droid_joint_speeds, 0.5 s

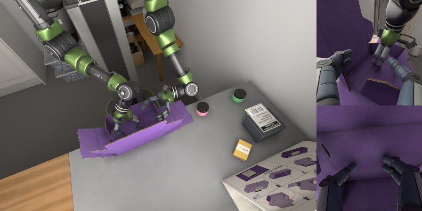R joints -36 4 74 -38 -91 -46, 450 -52 22, 25 4 -97, -2 100 4, 60, tips 0 -39 146, 12 38 147, -12 37 147. L joints 14 10 36 70 -106 -51, 439 71 93, 47 -88 0, -88 -47 -8, 82, tips 0 52 145, 12 -46 146, -12 -47 146. Torso joints 725. Base. Camera 847 -5 753, -54 15 -83, 39 92 -8

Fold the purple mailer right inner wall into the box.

[0.00, 0.00, 0.00, 0.00, 0.00, 0.00, 0.54, 0.000, 0.000, 0.000, 0.000, 0.000, 0.000, 0.000, 0.000, 0.000, 0.00, 0.01, -0.04, 0.04, 0.02, 0.00, 0.87, 0.000, -0.076, -0.009, 0.000, 0.050, -0.006, 0.000, 0.064, -0.005, 0.000, 0.000, 0.000, 0.000]
